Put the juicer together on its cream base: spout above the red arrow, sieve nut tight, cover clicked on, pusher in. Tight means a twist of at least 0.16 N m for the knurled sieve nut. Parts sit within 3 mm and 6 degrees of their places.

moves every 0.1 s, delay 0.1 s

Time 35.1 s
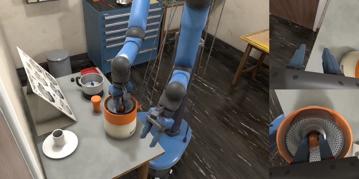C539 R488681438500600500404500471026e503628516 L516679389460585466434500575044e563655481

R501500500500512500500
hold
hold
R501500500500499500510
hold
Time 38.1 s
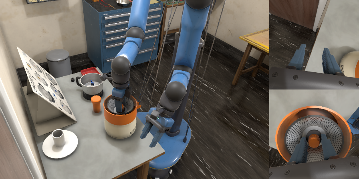C539 R488681438500600500508500600036e503628516 L516679389460585466434500575044e563655481

R500500500500443500500
R500500500500443500500
R500500500500442500500
R500499500500446500482
R500499501500467500500
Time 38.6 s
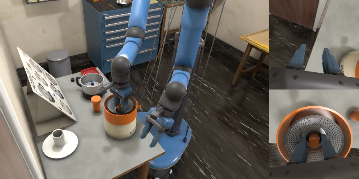C539 R488681438500600500422500563036e503628516 L516679389460585466434500575044e563655481

R500500501500488500500
hold
R500500500
hold
R500500500500504500500
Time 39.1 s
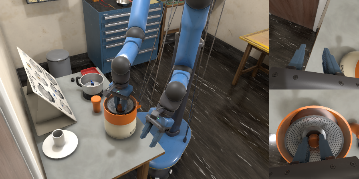C539 R488681438500600501411500546026e503628516 L516679389460585466434500575044e563655481

R500500500500524500500
R500500500500546500500
R500500500500556500500
R500500500500558500500
R500500500500558500500
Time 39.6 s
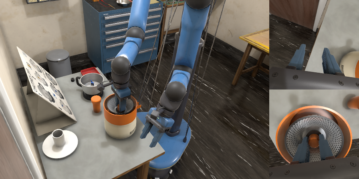C539 R488681438500600501471500596026e503628516 L516679389460585466434500575044e563655481

R500500500500558500500
R500500500500557500500
R500500500500558500500
R500500500500558500500
R500500501500557500500
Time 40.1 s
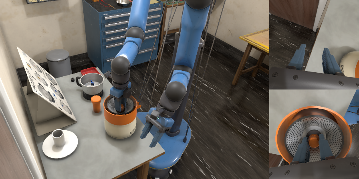C539 R488681438501600500572500569026e503628516 L516679389460585466434500575044e563655481

R500500501500558500500
R500500501500558500500
R500500501501558500500
R501500501501558500500
R501500501500558500500
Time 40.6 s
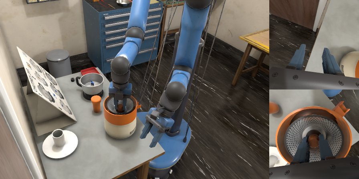C539 R488681438500600500598500478026e503628516 L516679389460585466434500575044e563655481

R501500501500557500500
R501500501501557500500
R501500501501558500500
R501500501501558500500
R501500501501558500500
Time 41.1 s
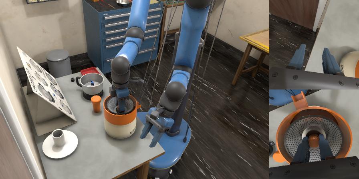C539 R488681438500600500525500403026e503628517 L516679389460585466434500575044e563655481

R501500501501558500500
R501500500501558500500
R501500500501558500500
R501500500501557500500
R501500500500557500500
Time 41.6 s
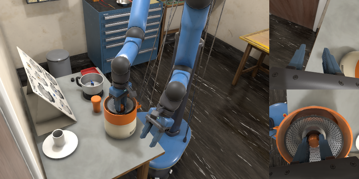C539 R488681438500600500425500433026e503628517 L516679389460585466434500575044e563655481

R501500500500554500500
R501500500500534499500
R501500500500512499500
hold
hold
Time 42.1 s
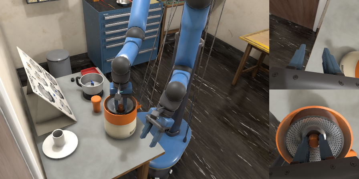C539 R488681438500600500400500490026e503628517 L516679389460585466434500575044e563655481

R501500500500500499510
hold
hold
hold
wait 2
R499499500500496500500
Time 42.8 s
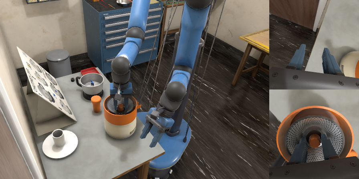C539 R488681438500600500400500490036e503628517 L516679389460585466434500575044e563655481

R499499500500475500500
R500500500500454500500
R500500500500445500500
R500499500500442500500
R500499500500442500500
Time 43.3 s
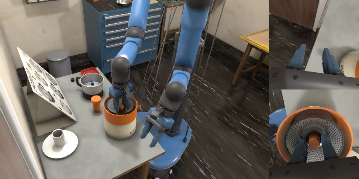C539 R488681438500600500438500422036e503628516 L516679389460585466434500575044e563655481

R500500500500442500500
R500500500500442500500
R500500500500443500500
R501500500500443500500
R501500501500442500500
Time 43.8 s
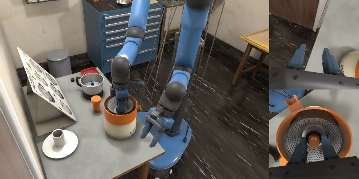C539 R488681438500600500531500405036e503628516 L516679389460585466434500575044e563655481

R500499501500442500500
R500499500500442500500
R500500500500442500500
R500500500500442500500
R500500500500442500500
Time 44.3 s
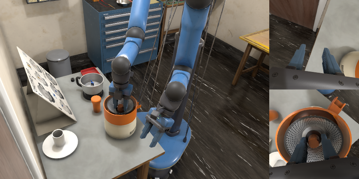C539 R488681438500600500599500484036e503628517 L516679389460585466434500575044e563655481

R500500500500443500500
R500500500500442500500
R500499500500442500500
R500499500500442500500
R500500501500442500500
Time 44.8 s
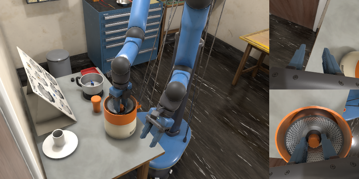C539 R488681438500600500559500581036e503628517 L516679389460585466434500575044e563655481

R500500501500443500500
R500500500500443500500
R500499500500442500500
R500499500500442500500
R500500500500442500500
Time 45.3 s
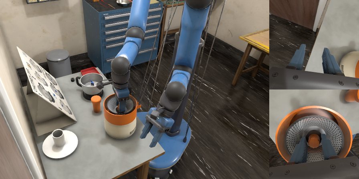C539 R488681438500600501446500584036e503628516 L516679389460585466434500575044e563655481

R500500500499446500481
R501500500499467500500
R500500501500489500500
hold
hold
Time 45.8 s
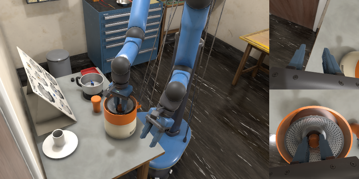C539 R488681438500600500411500546027e503628517 L516679389460585466434500575044e563655481

hold
R501500500500504500500
R501500500500524500500
R501500500500546500500
R500500500500556500500
R500500500500557500500
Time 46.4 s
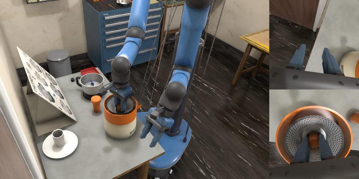C539 R488681438500600500433500575027e503628517 L516679389460585466434500575044e563655481

R500500500500558500500
R500500500500558500500
R500500500500558500500
R500500500500558500500
R500500500500558500500
